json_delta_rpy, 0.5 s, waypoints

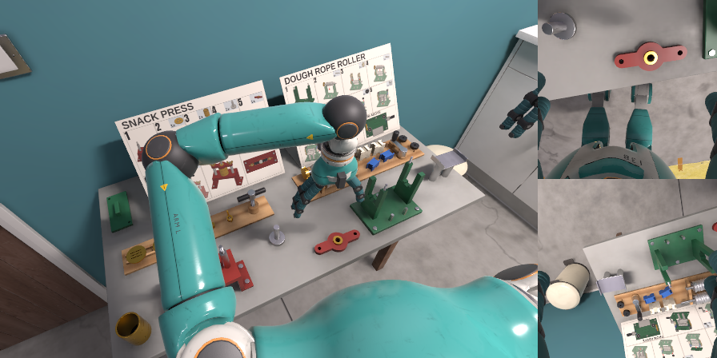R 330 -394 380, 0 0 -100, 0 100 0, 126, tips 0 -75 146, 12 74 147, -12 74 147. L 371 -21 190, 0 0 -100, 0 -100 0, 126, tips 0 75 145, 12 -74 147, -12 -74 147. Base. Camera 8 157 726, 65 -9 -75, -18 -98 -5

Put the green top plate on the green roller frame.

{"right": {"position": {"x": 0.6, "y": -0.9, "z": -0.5}, "rotation": {"roll": 0.0, "pitch": 0.1, "yaw": 0.0}}, "left": {"position": {"x": 0.5, "y": -0.7, "z": -0.3}}, "base": {"forward": 4.4, "left": 29.6, "turn_left": -4.5}}
